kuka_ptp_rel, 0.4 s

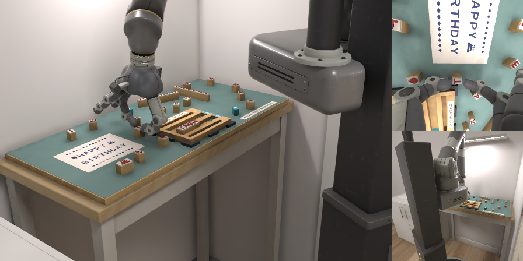R joints -35 44 5 118 -34 13 39, 452 306 902, 14 6 -99, 89 43 15, 25, tips 0 -25 157, 30 125 157, 0 23 160, -30 124 157. Torso joints 902. Base. Camera -675 661 1387, 84 -38 -39, -42 -91 -1

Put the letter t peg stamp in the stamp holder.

PTP_REL {A1 -0.06, A2 0.40, A3 -0.15, A4 -0.23, A5 0.01, A6 -0.22, A7 0.07}
GRIP(14.2)
SET_thumb({thumb_x 0.0, thumb_y 0.9, thumb_z 0.0})
SET_middle({middle_x 0.0, middle_y -2.4, middle_z 0.0})
